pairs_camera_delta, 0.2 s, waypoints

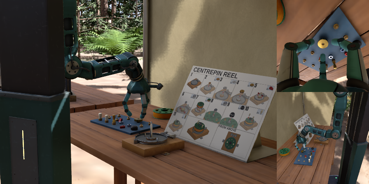R 0 92 1829, 0 98 18, -58 15 -80, 55, tips 0 -36 152, 31 18 152, -31 18 152. Base. Camera 477, 1 -98 -18

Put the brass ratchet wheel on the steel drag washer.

position x=+0 y=+6 z=+1 rotation rx=+0.3 ry=+0.4 rz=-0.1 grip=-5 thumb thumb_x=+0 thumb_y=+5 thumb_z=+0 index index_x=-3 index_y=-2 index_z=+0 middle middle_x=+4 middle_y=-2 middle_z=+0 | base forward=+0 left=+0 turn_left=+0.0
